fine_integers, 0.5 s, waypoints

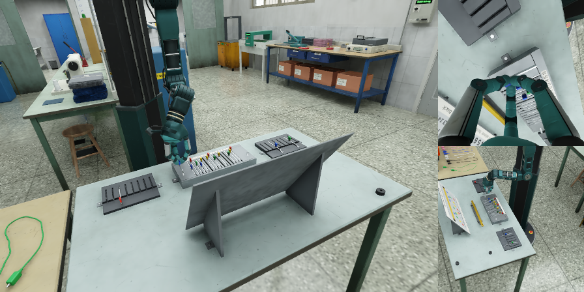R 178 -258 909, -1 -1 -100, 31 95 -1, 1, tips 0 -10 152, 5 3 151, -8 5 152. Base. Camera 568 -937 1375, -28 83 -48, 96 28 -6
17750,-25804,90884,-4939,-30984,150,61,0,-1014,15182,535,309,15135,-824,475,15197,0,0,0

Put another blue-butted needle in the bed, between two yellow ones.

25644,-18734,90418,-4952,-31039,17,0,0,-391,14880,-36,-75,14766,-15,-329,14668,9,1,1
